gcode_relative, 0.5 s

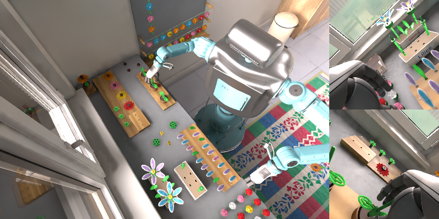R 265 -490 101, 0 1 -100, 94 -35 0, 30, tips 15 23 125, 24 68 126, 6 68 126. L 471 312 202, 0 0 -100, -97 25 0, 28, tips 15 -25 124, 24 -68 126, 6 -68 125. Base. Camera 841 111 1248, -35 -31 -88, -62 79 -3

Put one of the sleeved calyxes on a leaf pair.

T1 G91 G1 X14.1 Y-4.1 Z65.5 A-0.1 B-0.1 C0.5 S54.8
T1 M100 (thumb) -0.1 -5.2 0.1
T1 M100 (index) 0.0 6.6 0.0
T1 M100 (middle) 0.0 7.5 0.0
T2 G91 G1 X0.0 Y0.0 Z0.0 A0.0 B0.0 C0.0 S27.6
